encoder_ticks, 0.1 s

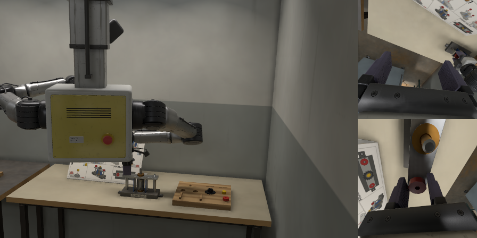R joints 62 39 -91 121 62 -86 -10, 376 -124 123, 0 0 -100, -100 -6 0, 38. L joints 92 38 -81 108 95 -100 71, 489 150 384, 0 0 -100, 0 -100 0, 94. Torso joints 483. Base. Camera -1367 -161 760, 97 -12 -20, -12 -99 3
2751,2487,1017,3430,2750,1067,1939,38,3099,2482,1132,3277,3131,913,2851,94,483,0,0,2048

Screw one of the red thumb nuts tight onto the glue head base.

2801,2484,960,3431,2768,1104,1636,38,3100,2482,1132,3277,3132,912,2851,94,482,0,0,2048
